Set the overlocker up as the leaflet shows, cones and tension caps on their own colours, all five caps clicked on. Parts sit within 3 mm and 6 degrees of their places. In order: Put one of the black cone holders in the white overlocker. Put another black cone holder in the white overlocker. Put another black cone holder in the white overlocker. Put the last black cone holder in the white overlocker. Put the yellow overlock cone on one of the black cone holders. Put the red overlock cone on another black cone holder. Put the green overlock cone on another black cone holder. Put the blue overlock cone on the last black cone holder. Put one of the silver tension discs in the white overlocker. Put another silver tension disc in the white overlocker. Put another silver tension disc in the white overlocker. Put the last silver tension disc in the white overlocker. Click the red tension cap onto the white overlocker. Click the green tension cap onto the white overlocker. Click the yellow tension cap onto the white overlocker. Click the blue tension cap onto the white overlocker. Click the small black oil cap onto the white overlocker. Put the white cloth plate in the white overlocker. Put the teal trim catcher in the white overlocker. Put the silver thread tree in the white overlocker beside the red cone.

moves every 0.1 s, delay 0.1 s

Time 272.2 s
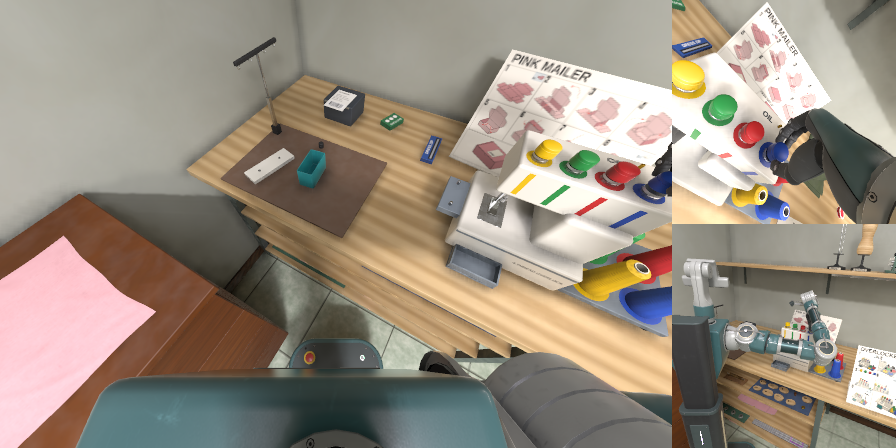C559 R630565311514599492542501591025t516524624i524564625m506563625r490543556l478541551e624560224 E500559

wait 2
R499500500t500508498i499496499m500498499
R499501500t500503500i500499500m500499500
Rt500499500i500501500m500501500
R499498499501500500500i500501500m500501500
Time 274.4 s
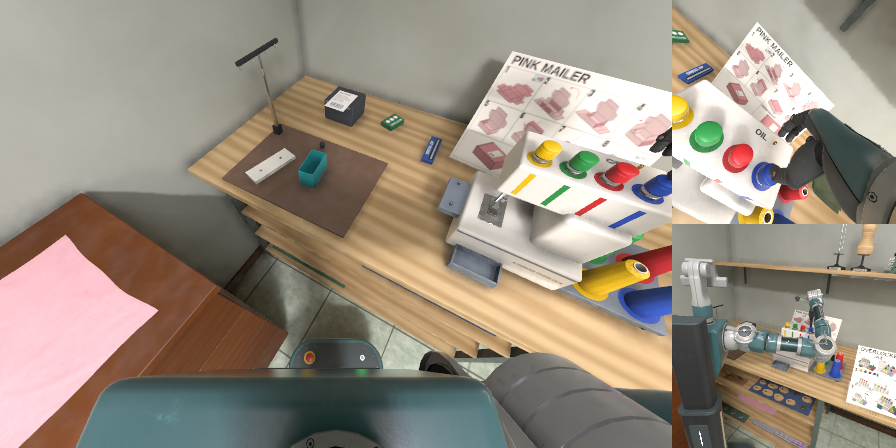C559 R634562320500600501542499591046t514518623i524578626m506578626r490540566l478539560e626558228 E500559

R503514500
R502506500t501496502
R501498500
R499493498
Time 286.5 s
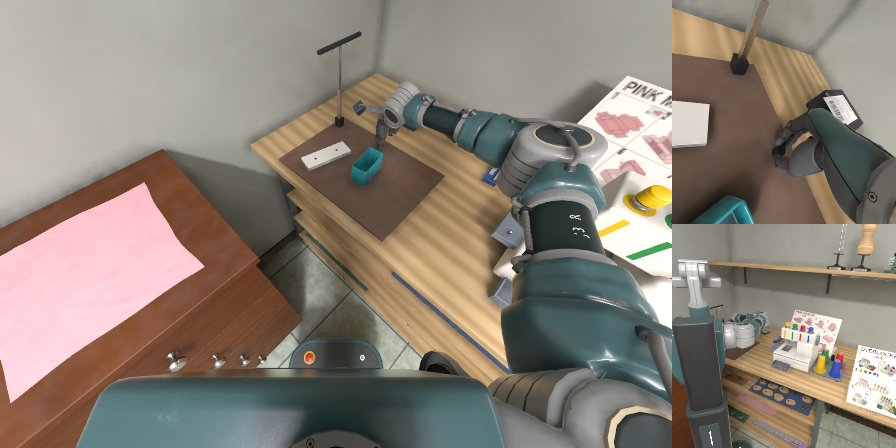C559 R538627408500600500508500600012t515534625i524560626m506561625r490540566l479539559e577559312 E500559

Rt500500499m500495500
Rt500505498i499497499m500499499
Rt500510497i499494499m500498498r500500498l500500499
Rt500508499i499496500m500500499r500500497l500500497
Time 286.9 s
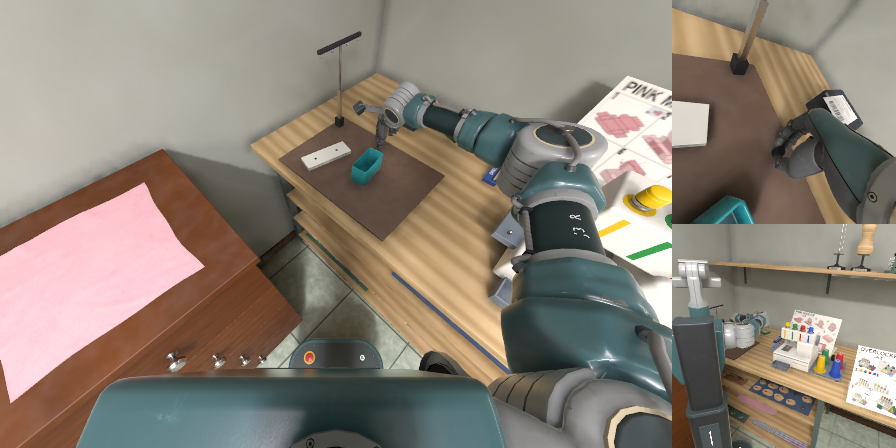C559 R538626408500600500508500600011t515534624i524559625m506559626r490540566l479539559e577559312 E500559

Rm500498499
Rt501507498i499496499m500497499r500500497l501500497
Rr500500497l501501498
Rl500501498
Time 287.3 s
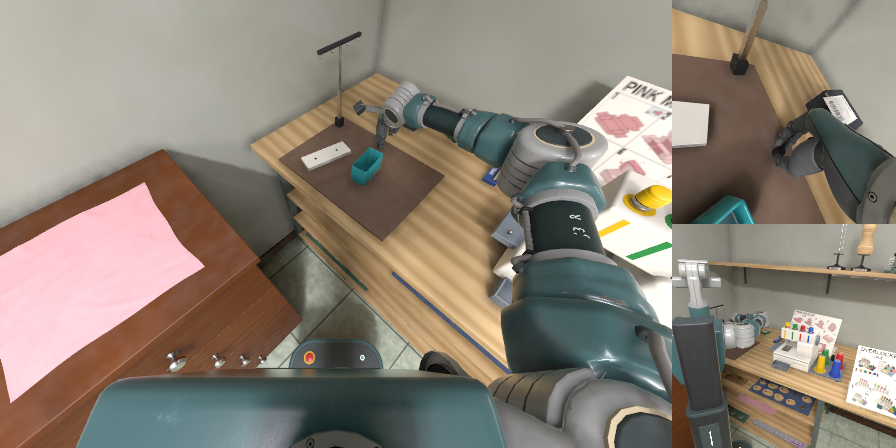C559 R538626408500600500508500600010t514535625i524559626m506559625r490540562l479539556e577559312 E500559

Ri499495498r500501498
R499493499t502508498l500501498
R499482499r499501498
R500467498
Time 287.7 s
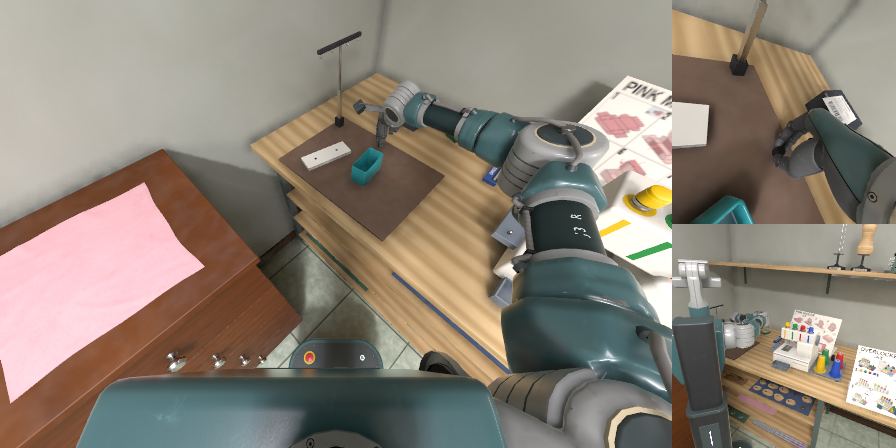C559 R538625408500600500508500600010t515535624i524559626m506559625r490541560l479540554e577559312 E500559

R501455497t501508498r499501499
R503447496
R506445494e508473496
R510445490
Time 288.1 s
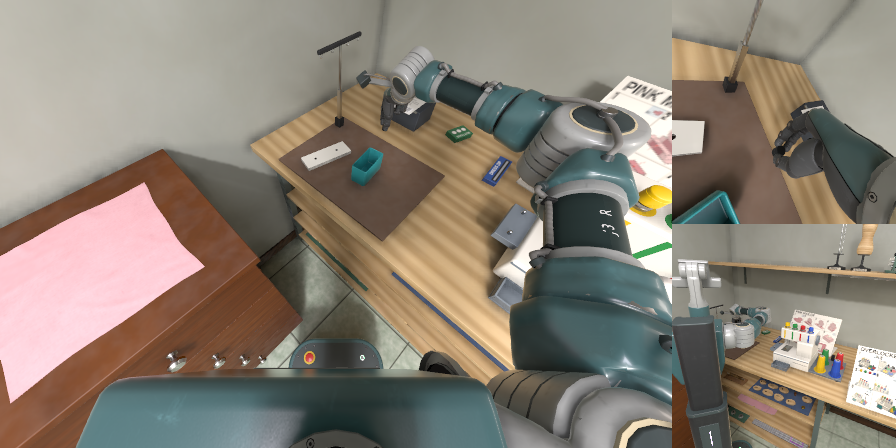C559 R539606407500600501508499600010t515535625i524559626m506559625r490542559l478541553e580551311 E500559

R516446487
R519448484
R521449483t501509498r500501499l500500499
R521450481i499494499e517479485
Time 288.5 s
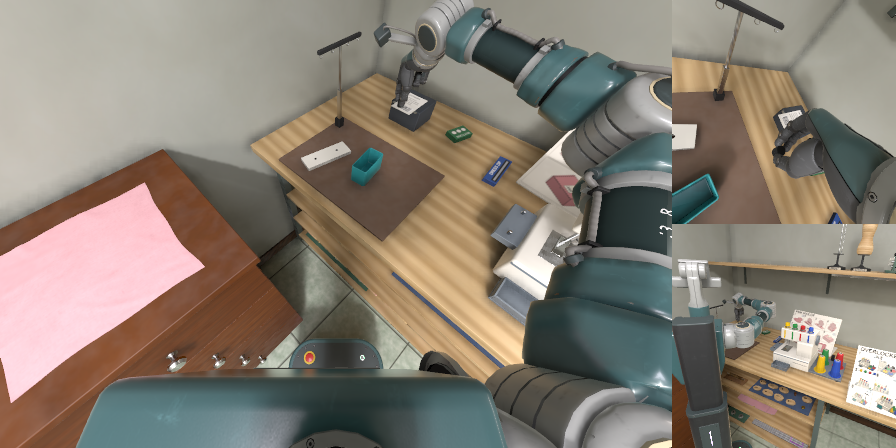C559 R545587403500600501508499600010t515535625i524559626m506559625r490542559l478541553e587541307 E500559

R522451480i499494498m500497499e516478484
R523452479r500500499
R524454478
R525455477499499499500
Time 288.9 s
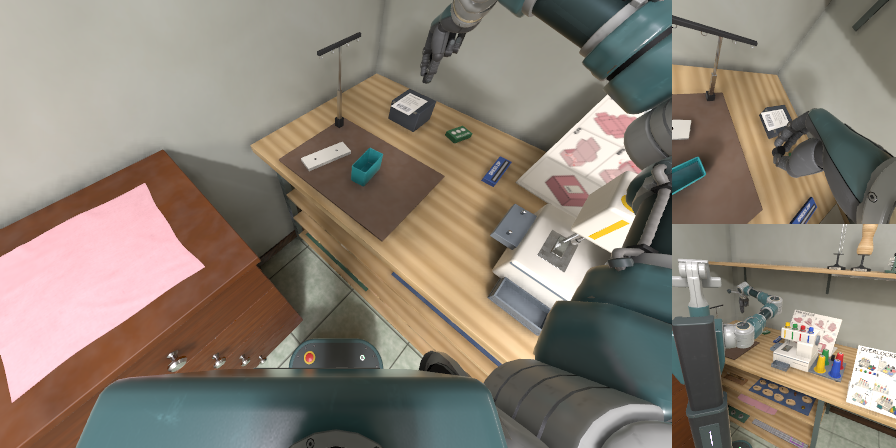C559 R556564394500600501508499600009t515535625i524558626m506559625r490542557l478541552e595533299 E500559

R525456475499498499500
R525457472500498500500
R527460469500497500500
R529465465500496499500e519492474
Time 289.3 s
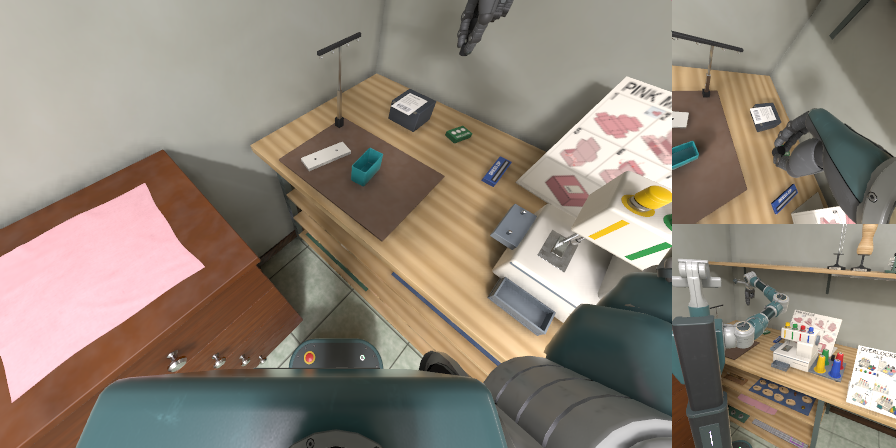C559 R567546384500600500505500600009t515535625i524558625m506559625r490542557l478541552e601528291 E500559

R530471462500496499500
R532480459500496500500
R535488458499496500500
R537495458499497500500
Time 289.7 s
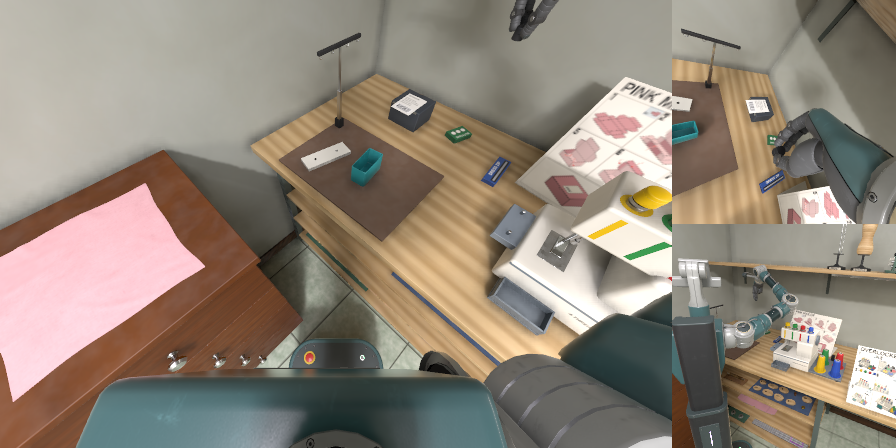C559 R581536368500600501499499600009t515535625i524558625m506559625r490542557l478541552e610527280 E500559

R537499458500498500500
R537503458500498500500t503509497r500501499l500501499
R538506458
R538507459
